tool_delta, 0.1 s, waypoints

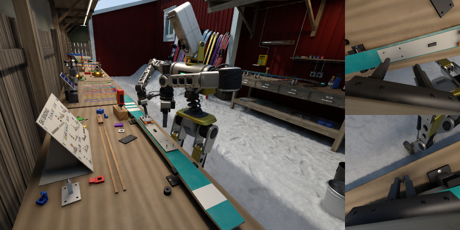R -190 481 1287, 21 97 6, 28 0 -96, 15. L -18 339 781, 0 100 0, 1 0 100, 65. Base. Camera 515, 2 36 93, 100 -6 0

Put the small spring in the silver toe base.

R534578444507526478485 L500500500500500500500
